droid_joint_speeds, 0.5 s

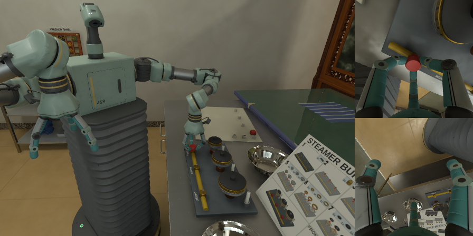R joints 107 56 -75 122 -119 140 108, 369 -264 316, 0 0 -100, 0 100 0, 142, tips 0 -82 147, 71 41 147, -71 41 147. L joints 77 58 -90 128 -135 103 61, 377 257 58, 0 0 -100, 93 38 0, 27, tips 0 21 144, 19 -13 145, -17 -11 144. Torso joints 351. Base. Camera 919 -395 641, -63 63 -45, 70 72 2

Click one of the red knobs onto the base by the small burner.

[0.00, 0.00, 0.00, 0.01, 0.00, 0.00, 0.01, 0.00, 0.000, 0.000, 0.000, 0.000, 0.000, 0.000, 0.000, 0.000, 0.000, 0.00, 0.00, 0.00, 0.01, 0.00, 0.00, 0.00, 0.81, 0.000, 0.066, 0.040, 0.078, -0.051, 0.066, -0.075, -0.046, 0.062, 0.001, 0.000, 0.000, 0.000]
